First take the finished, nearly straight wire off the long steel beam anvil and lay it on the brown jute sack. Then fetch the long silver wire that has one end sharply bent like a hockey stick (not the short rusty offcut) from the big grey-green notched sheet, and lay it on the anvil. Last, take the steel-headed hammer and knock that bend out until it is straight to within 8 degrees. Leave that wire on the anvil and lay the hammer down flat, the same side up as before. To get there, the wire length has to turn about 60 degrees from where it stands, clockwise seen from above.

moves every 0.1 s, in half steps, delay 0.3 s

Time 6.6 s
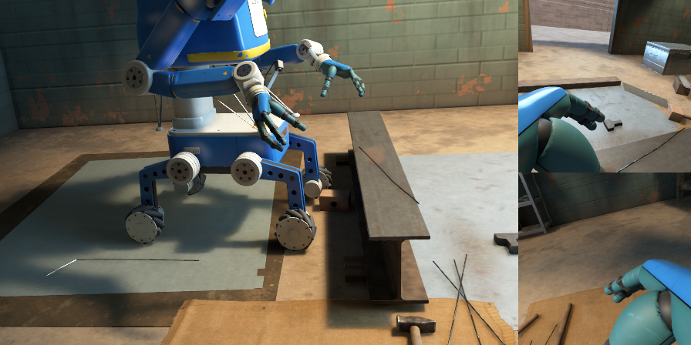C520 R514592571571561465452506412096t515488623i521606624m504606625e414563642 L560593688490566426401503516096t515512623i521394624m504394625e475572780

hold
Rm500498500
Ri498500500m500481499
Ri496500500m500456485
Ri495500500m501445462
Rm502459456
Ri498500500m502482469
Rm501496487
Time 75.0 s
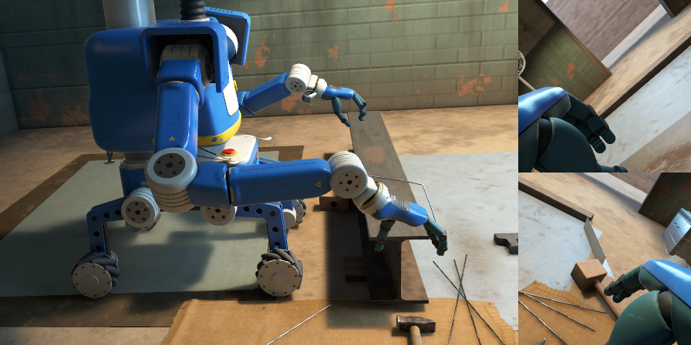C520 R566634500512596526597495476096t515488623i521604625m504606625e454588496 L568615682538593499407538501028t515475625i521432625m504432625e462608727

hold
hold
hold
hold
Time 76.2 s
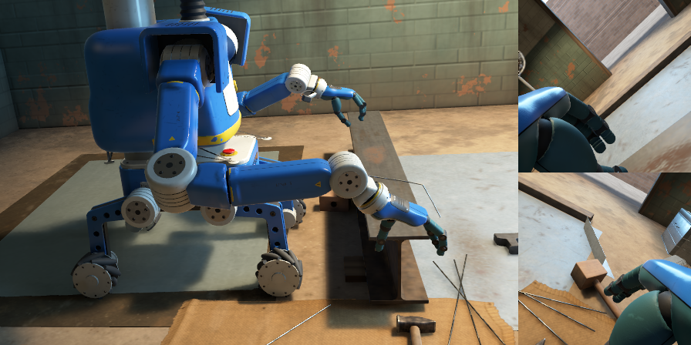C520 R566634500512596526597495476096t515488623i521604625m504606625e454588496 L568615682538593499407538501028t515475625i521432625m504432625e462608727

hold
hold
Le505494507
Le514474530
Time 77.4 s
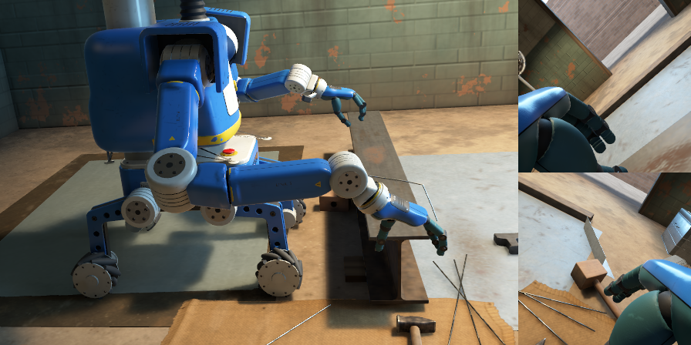C520 R566634500512596526597495476096t515488623i521604625m504606625e454588496 L568615682538593500407538501028t515475625i521432625m504432625e467594741

L486510480494486503500t500496499i500501500m500501500
L480514467493478503500t501490498i500506499m500503499
L473518456489472504500t501484495i499510497m500506498
L470520451487468505500t500504502i500500501m500501501
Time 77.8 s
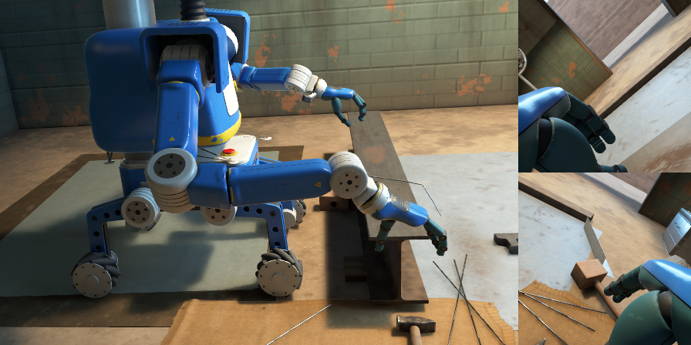C520 R566634500512596526597495476096t515488623i521604625m504606625e454588496 L568615682537593499407537499024t515471624i521433625m504433625e473584747

L468522447487466505500t500502501i500499501m500500501
L467522445487466507500t499512503i501494502m500497501
L467522445487464507500e522570410
L469522445487464507500
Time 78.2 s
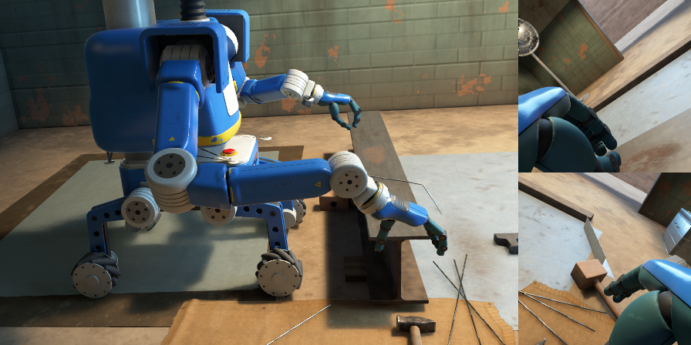C520 R566634500512596526597495476096t515488623i521604625m504606625e454588496 L563618674535594499408534481005t516459621i520441623m504437624e475598737

L468522447487464505500m500500501
L468522447487466505500e499558396
L468522447487466507500e495550397
L470524447487466507500
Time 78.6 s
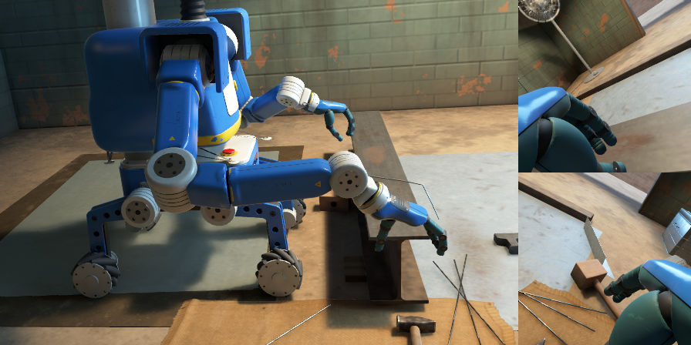C520 R566634500511596526597495476096t515488623i521604625m504606625e454588496 L557622663532595499414528457021t515471624i521435625m504434625e478612721

L475530452487466507500e501524418
L487544464487468505500e508514446
L498552478489470504500e517506470
L506550489493478503500e523500492
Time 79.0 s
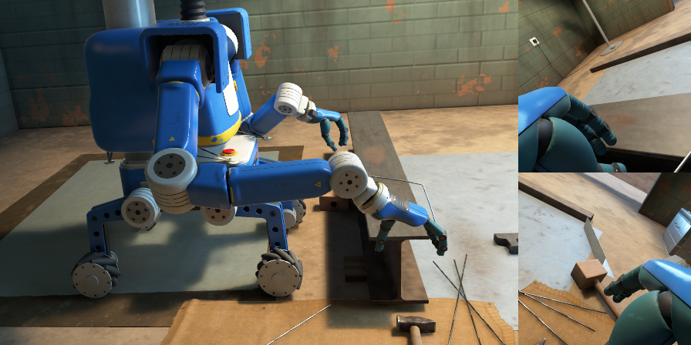C520 R566634500512596526597495476096t515488623i521604625m504606625e454588496 L551626653529596497426520436021t515471624i521435625m504435626e477622702

L507538497494486503500e521496502
Le515496503
hold
hold
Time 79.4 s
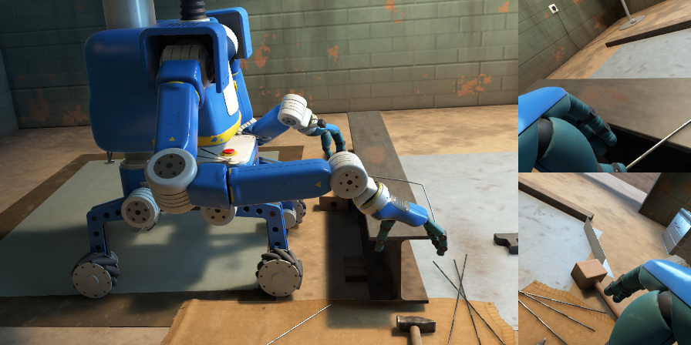C520 R566634500512596526597495476096t515488623i521604625m504606625e454588496 L549635647527596496440513421021t515471624i521435625m504435626e479623695

hold
hold
L500502500
hold
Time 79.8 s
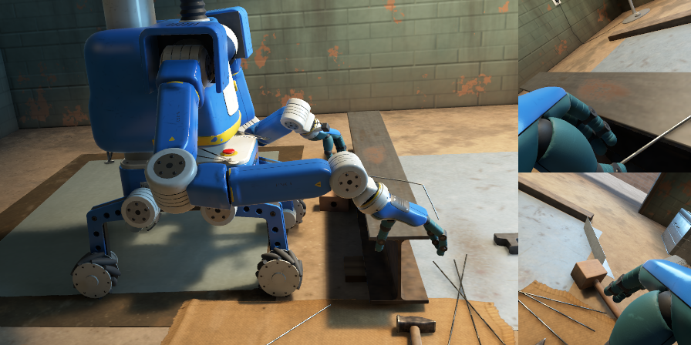C520 R566634500512596526597495476096t515488623i521604625m504606625e454588496 L550637647526596495442512419021t515471624i521435625m504435626e481623696

hold
hold
L500504502i500501500m500502499
L504516501t500497499i500502499
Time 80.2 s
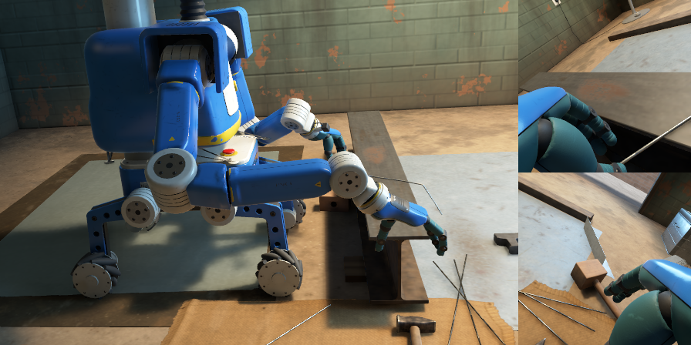C520 R566634500512596526597495476096t515488623i521604625m504606625e454588496 L550637647526596495442512419021t515471624i521435625m504435626e481623696

L511532502t501486496i499509497m500505498
L514542501t500496500i500502500m500501500
L514540501t502486496i499509498m500505499
L510528500t500505502i500498502m500500501
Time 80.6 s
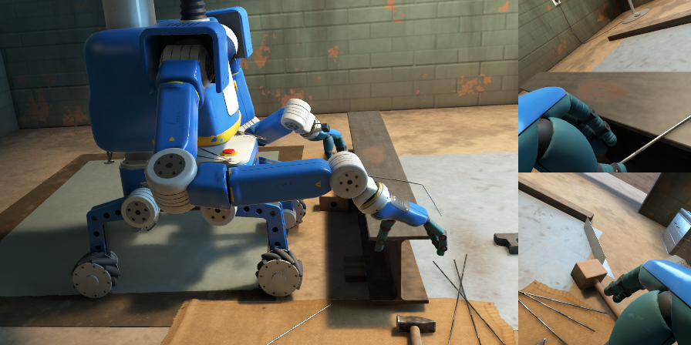C520 R566634500512596526597495476096t515488623i521604625m504606625e454588496 L551638647526596495442512419020t515471624i521436625m504436625e481623696

Lt500496499i500503499m500502499
Lt500494498i500504498m500503499
Lt499505502i500497501m500499501
Lt499508503
